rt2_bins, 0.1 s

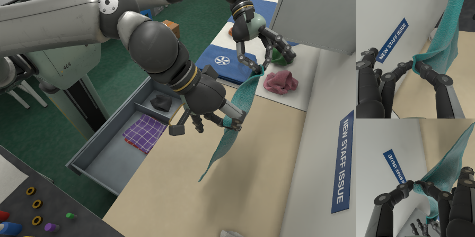R 807 -103 1239, 63 19 -76, -78 17 -60, 0, tips 0 -11 143, 23 89 140, 0 7 143, -23 82 144. L 805 128 1234, 61 -57 -55, -79 -44 -42, 0, tips 0 8 146, 23 -77 145, 0 -9 148, -23 -77 145. Base. Camera 833 -357 1592, -32 49 -81, 87 49 -4

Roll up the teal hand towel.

0 136 128 125 126 123 126 255 128 128 128 128 128 128 128 128 128 128 128 128 136 128 126 130 124 132 255 128 128 128 128 128 128 128 128 128 128 128 128 128 128 128
